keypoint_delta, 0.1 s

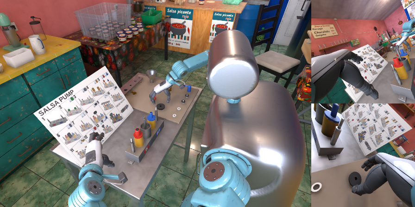R 10 670 835, 0 100 0, -100 0 -4, 64, tips 15 7 124, 21 86 125, 4 86 125. L -197 554 415, 9 77 64, 40 56 -73, 96, tips 15 12 123, 21 -106 124, 4 -106 125. Base. Camera 730, -2 63 77, 100 3 0

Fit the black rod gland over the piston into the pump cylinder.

R500515500496501500505501500t500500500i500500500m500500500 L500500500 B500500500
